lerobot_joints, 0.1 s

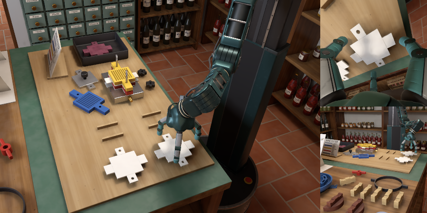R joints -23 25 75 -41 -107 -87, 495 103 64, -1 0 -100, -17 98 0, 134, tips 0 -76 152, 65 37 153, -65 38 153. Torso joints 781. Base. Camera 1082 557 856, -55 -52 -65, -72 69 6
{"j1.pos": -23.1, "j2.pos": 25.0, "j3.pos": 75.5, "j4.pos": -40.7, "j5.pos": -106.8, "j6.pos": -87.0, "grip.pos": 90, "thumb_x.pos": 0.0, "thumb_y.pos": -75.5, "thumb_z.pos": 152.3, "index_x.pos": 64.8, "index_y.pos": 37.4, "index_z.pos": 152.6, "middle_x.pos": -65.0, "middle_y.pos": 37.5, "middle_z.pos": 152.9, "t1.pos": 781.2, "forward.pos": 0.0, "left.pos": 0.0, "turn_left.pos": 0.0}

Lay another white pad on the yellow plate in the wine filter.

{"j1.pos": -23.3, "j2.pos": 24.5, "j3.pos": 72.1, "j4.pos": -40.0, "j5.pos": -103.9, "j6.pos": -84.2, "grip.pos": 90, "thumb_x.pos": 0.0, "thumb_y.pos": -75.5, "thumb_z.pos": 152.4, "index_x.pos": 65.1, "index_y.pos": 37.7, "index_z.pos": 152.5, "middle_x.pos": -65.5, "middle_y.pos": 37.3, "middle_z.pos": 152.9, "t1.pos": 781.2, "forward.pos": 0.1, "left.pos": 0.0, "turn_left.pos": 0.0}
